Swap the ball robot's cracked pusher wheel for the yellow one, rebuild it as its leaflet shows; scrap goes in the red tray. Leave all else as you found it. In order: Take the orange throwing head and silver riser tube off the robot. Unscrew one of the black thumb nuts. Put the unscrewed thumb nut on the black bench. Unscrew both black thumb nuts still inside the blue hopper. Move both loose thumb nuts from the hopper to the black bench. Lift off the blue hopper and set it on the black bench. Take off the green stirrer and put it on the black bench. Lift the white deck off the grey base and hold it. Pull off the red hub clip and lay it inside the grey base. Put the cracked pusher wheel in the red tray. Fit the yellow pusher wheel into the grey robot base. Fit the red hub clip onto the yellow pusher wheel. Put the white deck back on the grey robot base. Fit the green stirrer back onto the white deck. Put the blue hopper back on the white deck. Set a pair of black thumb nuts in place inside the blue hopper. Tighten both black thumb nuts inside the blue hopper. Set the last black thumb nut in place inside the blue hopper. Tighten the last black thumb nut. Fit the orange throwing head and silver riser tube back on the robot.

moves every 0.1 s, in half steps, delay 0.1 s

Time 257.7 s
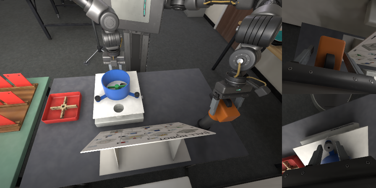C554 R471638385500600500600500507039e425527385 L589613310506591459401500486088e619536386

R498498499500556500500
R498500499500596500500e494506498
R500500500500620500500
R500500500500626500500
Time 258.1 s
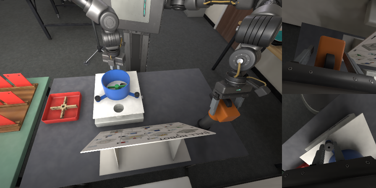C554 R471638385500600500594500465026e424528384 L589613310506591459401500486088e619536386

R500500500500626500500
R500500500500628500500e493512495
R500500500498628499500
R500500500500628500500
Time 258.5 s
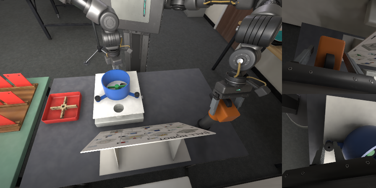C554 R471638385500600500538500408026e422530384 L588613310506591459401500486088e619536386

R500500500500628500500
R500500500500628500500e497514497
R500500500500626500500
R500500500500628500500
